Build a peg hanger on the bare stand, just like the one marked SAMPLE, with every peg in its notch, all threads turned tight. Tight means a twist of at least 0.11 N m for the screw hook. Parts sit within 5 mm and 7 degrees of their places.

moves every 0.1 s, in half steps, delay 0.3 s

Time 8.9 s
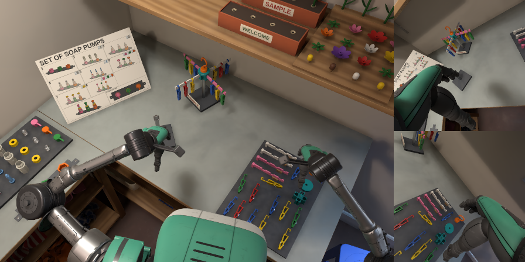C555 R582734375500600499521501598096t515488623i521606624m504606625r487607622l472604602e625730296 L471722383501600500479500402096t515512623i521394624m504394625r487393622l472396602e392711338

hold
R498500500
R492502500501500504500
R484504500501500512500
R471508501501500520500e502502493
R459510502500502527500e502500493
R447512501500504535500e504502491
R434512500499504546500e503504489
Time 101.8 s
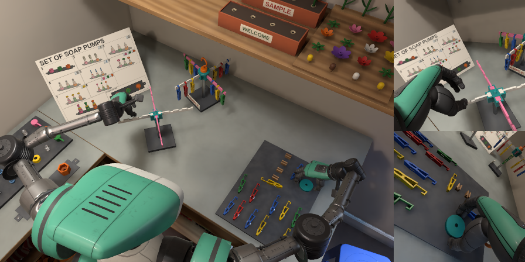C555 R605791389499600499416500554055t515511624i524583626m506581625r490540565l478539560e576726318 L438741441528593522534512407020t514471624i523435625m507436625r490460566l479461560e354719381

Rt500504500i500494500m500495500
Rt499499500i500494500m501500500
Rt499500500i500498500m500499500
Rt500506499i499497499m500497499l501500499
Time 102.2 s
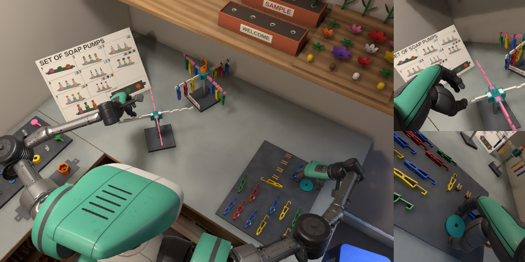C555 R605791389499600499416500554047t516514625i524577626m506576626r490540565l478539560e576726318 L438741441528593522534512407020t514471624i523435625m507436625r490460566l479461560e354719381

Rt501512499i499496499m500495499r500501498l501500497
Rt501514498i499495498m500494498r500500497
Ri499494499
Rt501513498i499493499m500494498r500500497l501500498
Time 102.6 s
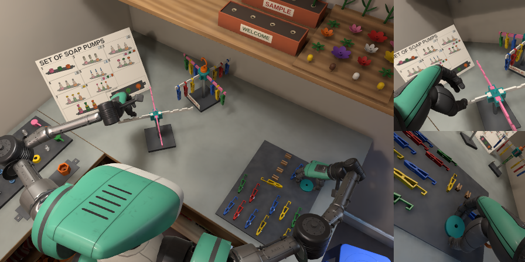C555 R605791389499600499416500554046t515514624i524575626m506575626r490540565l479539559e576726318 L438741441528593522534512407020t514471624i523435625m507436625r490460566l479461560e354719381

Rr500500497l501501498
Rl501501498
Rr500500497l500500498
R500494500 L494498502
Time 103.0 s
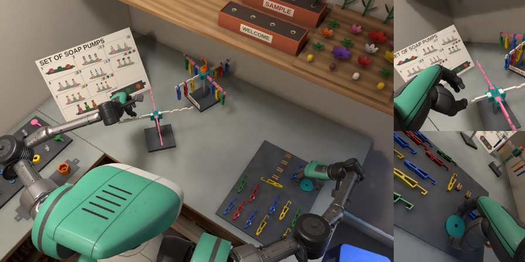C555 R605791389499600499416500554044t515515624i524575625m506574625r490540562l479539556e576726318 L438741441528593522534512407020t514471624i523435625m507436625r490460566l479461560e354719381

R500486500r500501497l500500498 L488496507498498501500
R500466500 L475494514493496503500
R494448500 L465492520491496506500
R472438511500502500500r499501499l500501499 L458492525490496508500
R446436521 L455492527490496508500
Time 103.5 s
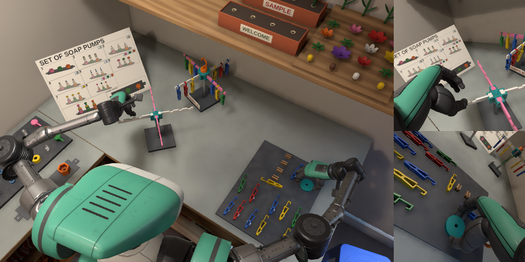C555 R605790389499600499416500554044t515515624i524575625m506574625r490540559l479540553e576725318 L437741442528594522535512407020t514471624i523435625m507436625r490460566l479461560e353719380

R415444534500504500500e510468466 L455494527490496508500
R391456541500506500500r500501499l500501499e508470471 L453494527492496507500
R380462546500506500500e503478481 L452494526492496507500
R378464546500506500500e500482500 L454496525492498507500
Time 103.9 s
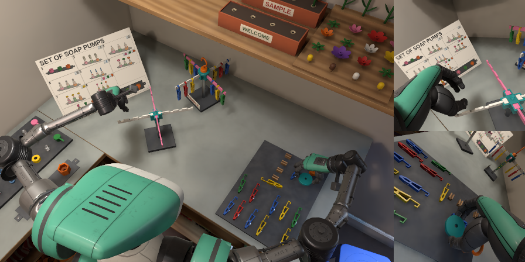C555 R600779391499600499416500555044t515515624i524575625m506574625r490541557l478541552e578720313 L429740446523596516537507407020t514471624i523435625m507436625r490460566l479461560e353719379

R377462547501506502500e496480512 L455496527494498507500
R377464547501506502500e492478518 L455496527494500507500
R378464546500506500500e489480526 L454498525494500507500
R378462546500506500500e484476536 L455498527494500507500
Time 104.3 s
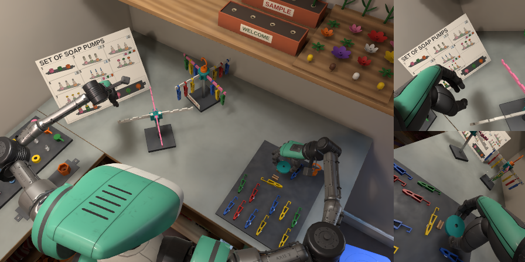C555 R577771400500600499419501558044t515515624i524575625m506574625r490542556l478542551e579715309 L419739452517598511539503408020t514471624i523435625m507436625r490460566l479461560e352718379

R377464547501506502500e480474542 L453500527496500506500
R378464546501506502500 L452500526496500506500
R378464546500506500500 L452500526497500508500
R378462546502506499500e463470558 L454498525497502508500e496492495
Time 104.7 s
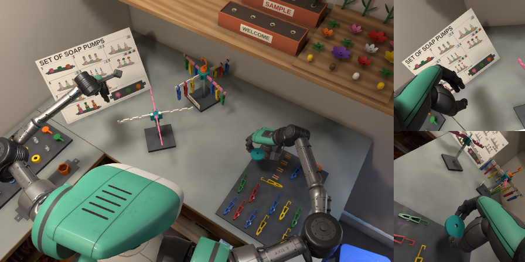C555 R553764409500600499421501561044t515515624i524575625m506574625r490542556l478542551e577710315 L410739457512599506539501408020t514471624i523435625m507436625r490460566l479461560e351718378

R377464547503506501500e455468561 L454500525498502505500
R378464544e448468564 L453500523498502505500
R378464544500506500500e440470565 L454502525498504505500
R378464546500506500500e431466564 L454504525499504507500
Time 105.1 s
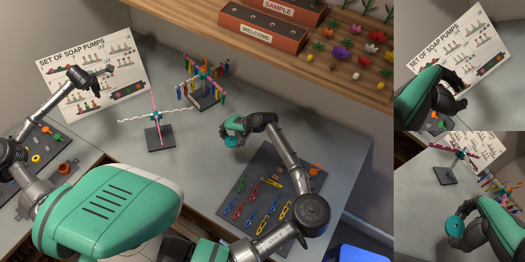C555 R528757419500600499424501565044t515515624i524575625m506574625r490542556l478542551e571705326 L400739462508600503538500408020t514471624i523435625m507436625r490460566l479461560e350717377

R379464548501506502500e424470563 L456502524499504507500
R378464546503506501500e415474562 L459502521
R378464544502506499500e410482555 L468500517500502504500
R378464544502506499500e400486553 L480500510
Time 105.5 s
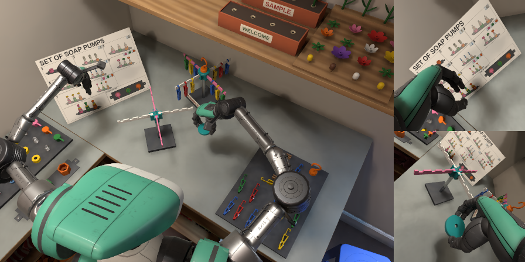C555 R503749429500600499427501568044t515515624i524575625m506574625r490542556l478542551e558698340 L390739467504600501536500407020t514471624i523435625m507436625r490460566l479461560e350717376

R382468545500506500500e390490548
R389470544500506500500 L498498501
R412488533
R442508521503504501500e446524521 Le499500498
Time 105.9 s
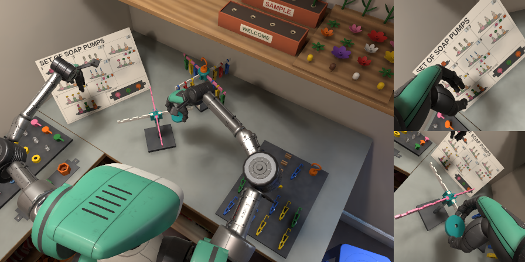C555 R478742438501600499429501571044t515515624i524575625m506574625r490542556l478542551e540694352 L383740471501600500535500406020t514471624i523435625m507436625r490460566l479461560e350717377

R477518511e482524514
R495516504e501522508
R503510501e507512501
hold
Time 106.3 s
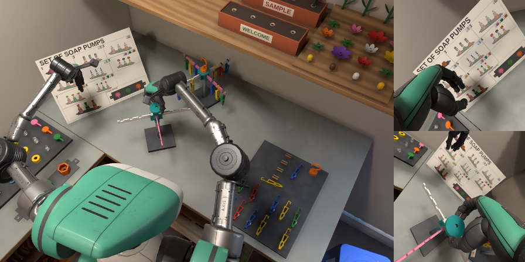C555 R459740446501600499432501573044t515515624i524575625m506574625r490542556l478542551e521696358 L382740471500600501535500406020t514471624i523435625m507436625r490460566l479461560e350717377

hold
R500498500
hold
hold
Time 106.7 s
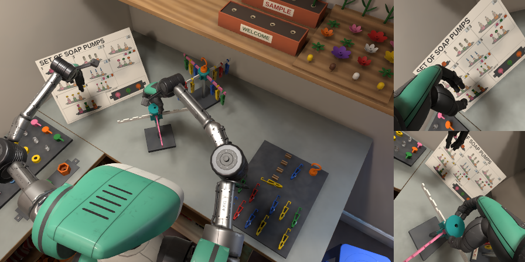C555 R459742446500600499432501573044t515515624i524575625m506574625r490542556l478542551e521699359 L383740471500600500535500406020t514471624i523435625m507436625r490460566l479461560e350717377

R500502500
R498506501e500512504
R498510501e502520506
R500510500e504520505
R503510501
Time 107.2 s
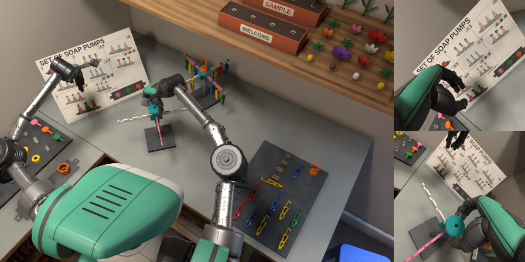C555 R459742446500600500432500573044t515515624i524575625m506574625r490542556l478542551e521699359 L383740471500600501535500406020t514471624i523435625m507436625r490460566l479461560e350717377

R500510500
R500510500
R500510500
R500510500
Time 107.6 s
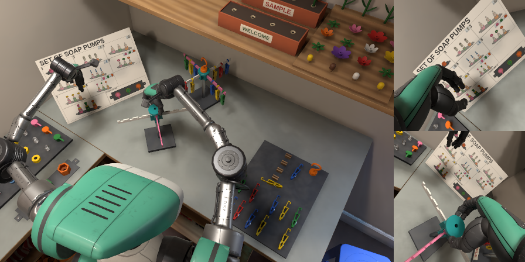C555 R458744447500600500432500573044t515515624i524575625m506574625r490542556l478542551e522702360 L383740471500600501535500406020t514471624i523435625m507436625r490460566l479461560e350717377

R500510500
R500510500
R502508499
R501506497
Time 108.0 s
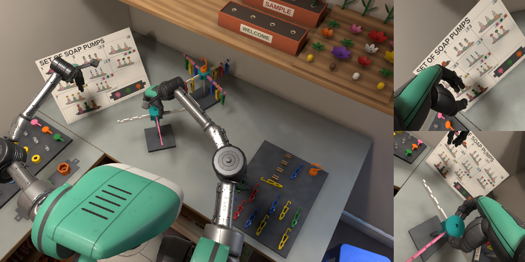C555 R458747447500600500432500573044t515515624i524575625m506574625r490542556l478542551e522703360 L383740471500600501535500406020t514471624i523435625m507436625r490460566l479461560e350717377

hold
hold
R500498500
hold
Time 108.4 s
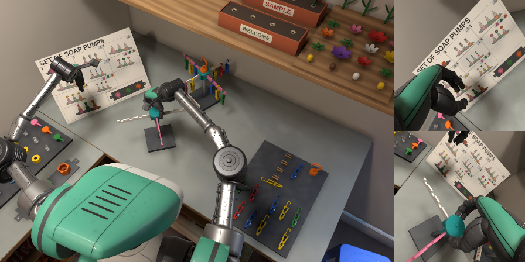C555 R459748447500600500432500573044t515515624i524575625m506574625r490542556l478542551e522704360 L383740471500600501535500406020t514471624i523435625m507436625r490460566l479461560e350717377

Rt501510499i500495499m499496499r500501500
Rt500503500i500498500m500499500
Rt500499500i500501500m500501500r500499500
Rt500499500i500501500r500499500
Rt500498500i500502500m500502500
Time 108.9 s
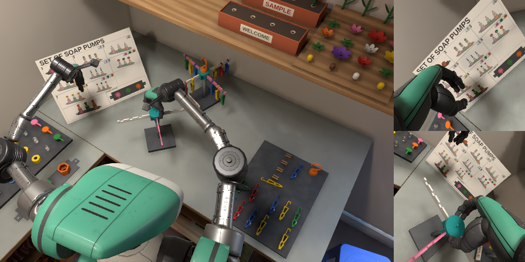C555 R458749447500600500432501573044t515515624i524575625m506574625r490542556l478542551e522704360 L383740471500600501535500406020t514471624i523435625m507436625r490460566l479461560e350717377

Rt500498500i500503500m500503500
Rt500495500i500507500m500507500r500500501l500499501
Rt500495500i500508500m500509500r500498503
Rt500497500r500499506l501498505
Rr500499504l501499503
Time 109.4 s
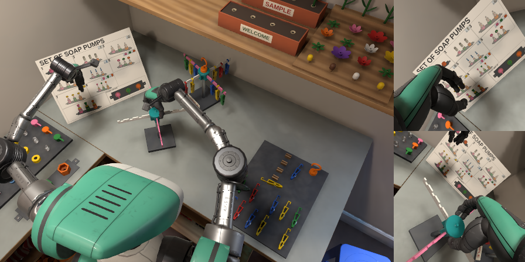C555 R458749447500600500432500573050t515512624i524577626m506577625r490542556l478542551e522704360 L383740471500600501535500406020t514471624i523435625m507436625r490460566l479461560e350717377

R500498500r500500503l501498504
R500492500r500500502l501498503
R500480500r500500502
R499462498r500500502l500500502
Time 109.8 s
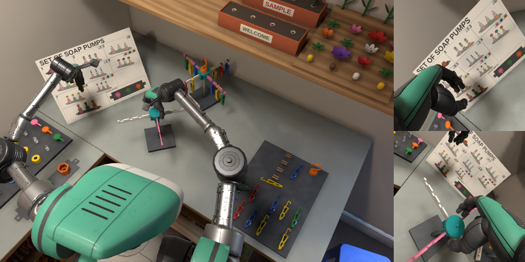C555 R458749447500600500432500573062t515508624i524585626m506585625r490540561l479540555e522704360 L383740471500600501535500406020t514471624i523435625m507436625r490460566l479461560e350717377

R499448498r500500502
R499454498r500500502
R500470500r500500502l500501501
R500488500
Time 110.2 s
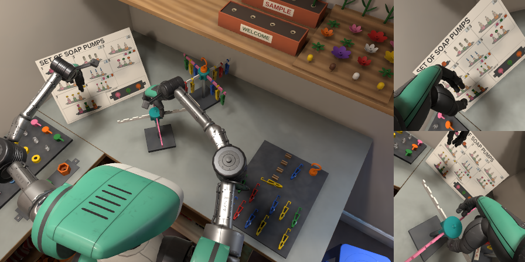C555 R458745447500600500432501573062t515508624i524585626m506585625r490540563l479538558e522703360 L383740471500600501535500406020t514471624i523435625m507436625r490460566l479461560e350717377

hold
hold
hold
Rt500498500i499503500m500495499
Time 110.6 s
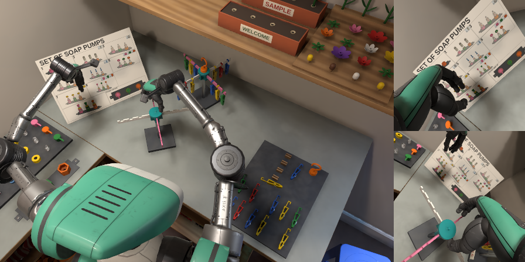C555 R458738447500600500432500573062t515508624i524585626m506585625r490540566l479539559e520700360 L383740471500600501535500406020t514471624i523435625m507436625r490460566l479461560e350717377

Rt499492501i496510501m499479490
Rt500485500i494517499m499465472
Rt500483499i494516498m500466457
Rt501488498i495510498m501480465
Rm501493481
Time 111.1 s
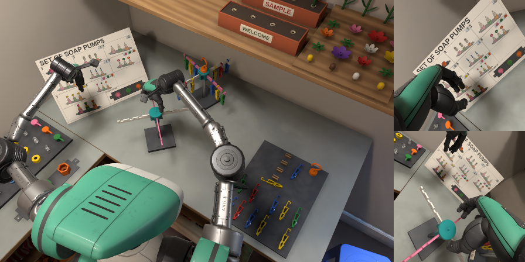C555 R458738447500600500432500573063t515505625i523589626m506578623r490540566l479539559e520700360 L383740471500600501535500406020t514471624i523435625m507436625r490460566l479461560e350717377

Rt500498499m501498493
Rm500499494
hold
Rm500500497
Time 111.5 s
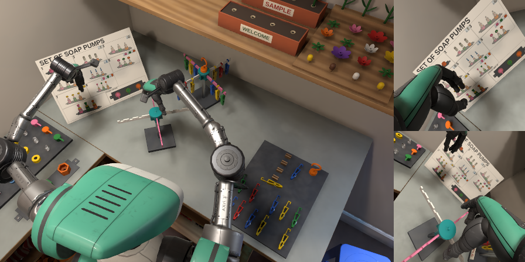C555 R458738447500600500432500573070t515489623i516604624m506544580r490540566l479539559e520700360 L383740471500600501535500406020t514471624i523435625m507436625r490460566l479461560e350717377

R502498499t500504501i500499500
R509500496t500512502i500494501
R522504491500498500500t500517502i500489501
R553514481t499515501i499491500
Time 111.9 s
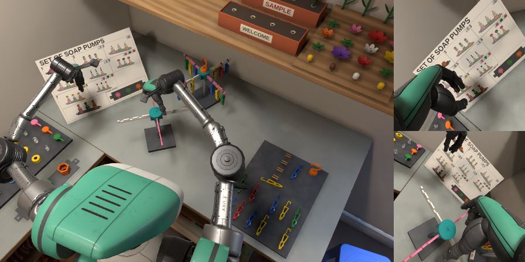C555 R458738447500600500432500573070t515488623i516604624m506543574r490540566l479539559e520700360 L383740471500600501535500406020t514471624i523435625m507436625r490460566l479461560e350717377

R586524472500496500500t499511500
R613530464t500510500i500493499
R621532458500496500500t500512500i500491500e609516454
R623532457498496501500t500511500i500490500e603516444
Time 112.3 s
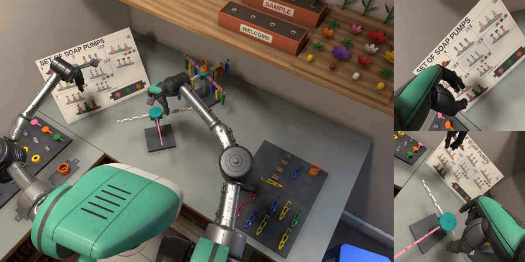C555 R465740444500600500431500573047t515505625i515591626m506543574r490540566l479539559e526701359 L383740471501600501535500406020t514471624i523435625m507436625r490460566l479461560e350717377

R621532458498496501500t500509500i500490500e590522445
R622534460498496501500t500508500i500489500e582530441
R622534460500496500500t500509500i500488500e574528438
R624534459499496498500t500500499i500496499e565528437
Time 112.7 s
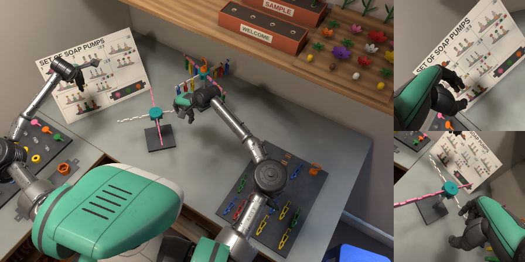C555 R490747436500600500429500571029t515518625i515581626m506543574r490540566l479539559e548704350 L383740471500600500535500406020t514471624i523435625m507436625r490460566l479461560e350717377

R623534457499496498500t501506498i501492498m500500499r500500499e557522437
R621534458497496499500t500503500i500495500m500501500r499500500
R621534458498496501500t500503500i499497500r499500500
R622536460498496501500t500502501i499498501m500500501r500500501
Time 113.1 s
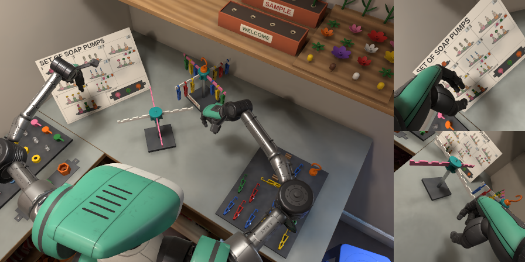C555 R515754428500600500427500569017t515524624i515570625m506543574r490540566l479539559e564710337 L383740471500600500535500406020t514471624i523435625m507436625r490460566l479461560e350717377

R624534459500496500500t500502499i500497499r501500500e531520447
R622534460499496498500t500499500i500499500e524514452
R621534458499496498500t500501500i500498500e519516460
R621534458t501505499i501495499m500500498r500500499l500500499e515516466
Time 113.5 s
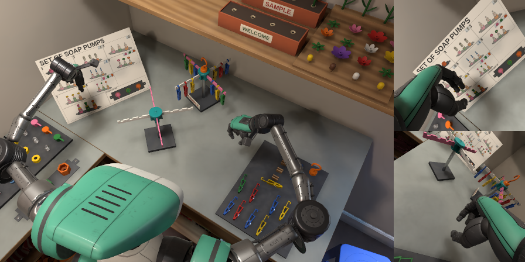C555 R539761419499600499425500567012t515528624i515566626m506544574r490540566l478539559e573716325 L383740471500600501535500406020t514471624i523435625m507436625r490460566l479461560e350717377

R623534457498496501500t500499500i500500501m500500499l501500500e509516475
R622534460498496501500t500500501i500501500m499500500r499500500l500500501e505516485
R620534461500496500500m500500501e502514495
R614538461499496498500r500500501e497514503
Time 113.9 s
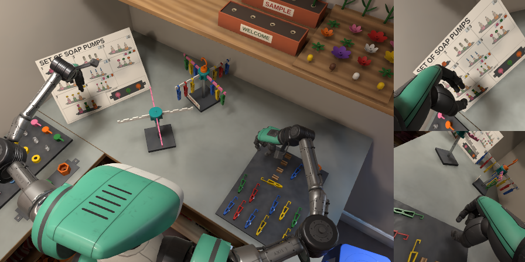C555 R564768410499600499424500565007t515531624i516561625m506543574r491540565l478539559e577719316 L383740471500600501535500406020t514471624i523435625m507436625r490460566l479461560e350717377

R604538463499496498500e494514513
R574544475t500500499
R542550486
R514542497
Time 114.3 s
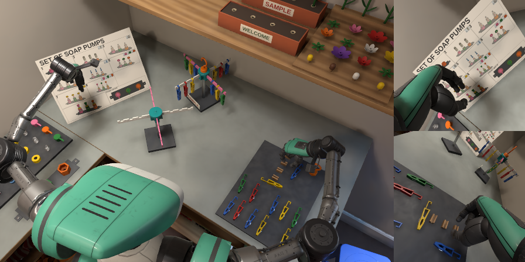C555 R588775402499600499422500562009t515529625i516563625m506544574r490540566l478539560e578722314 L383740471500600501535500406020t514471624i523435625m507436625r490460566l479461560e350717377

R504528499
hold
R500504500
R498500501
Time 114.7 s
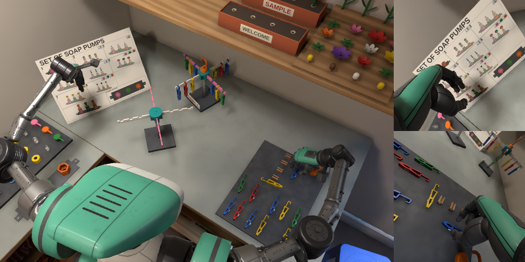C555 R596784400499600499421500562009t515529624i516564625m506544574r490540566l478539560e577726317 L383740471500600500535500406020t514471624i523435625m507436625r490460566l479461560e350717377

hold
hold
R500502500
R498506501501504502500
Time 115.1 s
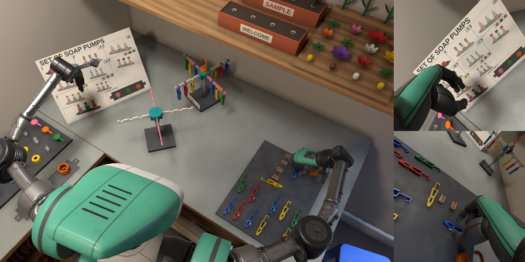C555 R596785400499600499421500562009t515529624i516564625m506544574r490540566l478539560e576726317 L383740471500600501535500406020t514471624i523435625m507436625r490460566l479461560e350717377

R496512501501506502500
R498518501500506500500
R498520501500504500500
R498520501
R498516501
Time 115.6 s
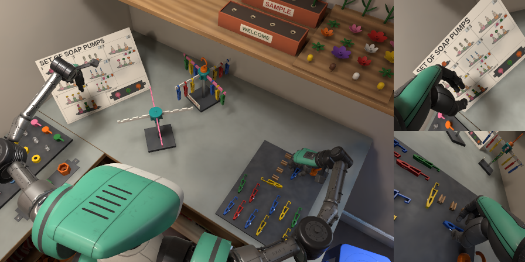C555 R596787400499600499423499564009t515529624i516564625m506544574r490540566l478539560e577727317 L383740471500600501535500406020t514471624i523435625m507436625r490460566l479461560e350717377

R500510500
hold
hold
R499500498
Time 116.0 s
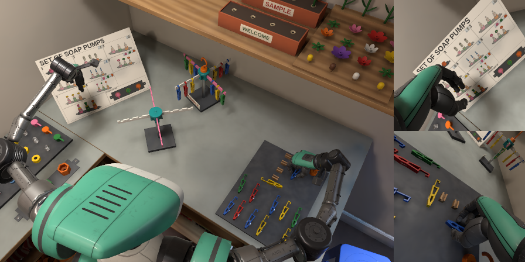C555 R595791400499600499424499565009t515529624i516564625m506544574r490540566l478539560e576729317 L383740471500600501535500406020t514471624i523435625m507436625r490460566l479461560e350717377

Rt500504500i500496500
hold
Ri500496500
Rt500503500i501496500
Rt500503500i501495500
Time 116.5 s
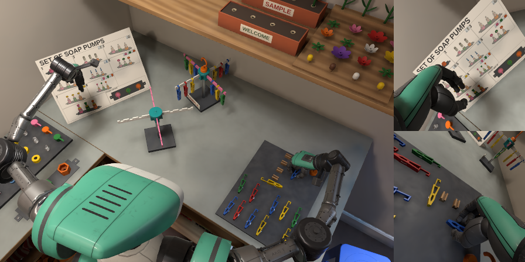C555 R595791400499600499424499565008t515530624i516563625m506544574r490540566l478539560e576729317 L383740471500600501535500406020t514471624i523435625m507436625r490460566l479461560e350717377

Rt500501500i500498500
Rt500505499i500495498m500500499r500500498l501500498
Rt501510497i501491496m500500497r500500497
Rt501511496i502490496l501500497
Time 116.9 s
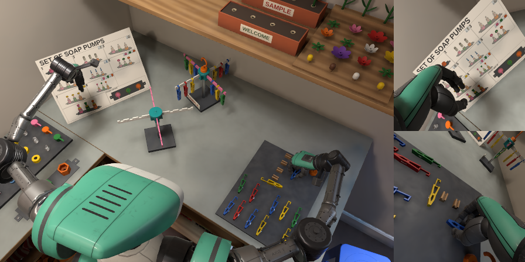C555 R595791400499600499424499565003t515533624i516559626m506544574r490540566l478539560e576729317 L383740471500600501535500406020t514471624i523435625m507436625r490460566l479461560e350717377

Rt501512496i502489496m500500497r500500497l501500497
Rm500500497r500500497
Rt501511497m500500497r500500497l500500498
Rm500500497r500500497l500500498
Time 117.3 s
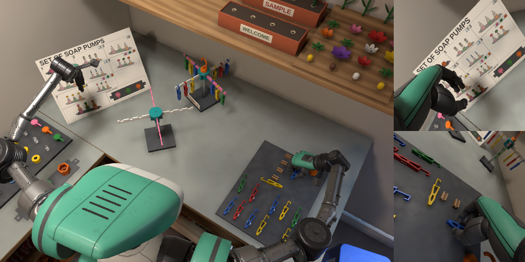C555 R595791400499600499424500565002t515534624i516558625m507544572r490540564l479539558e576729317 L383740471500600501535500406020t514471624i523435625m507436625r490460566l479461560e350717377

hold
Rm500500497r500501497l500501498
Lt500502500i500497501m500501499
Lt500512502i499485503m499511490
Rm500500497r499501498l500501498 Lt500527502i497471502m498519473
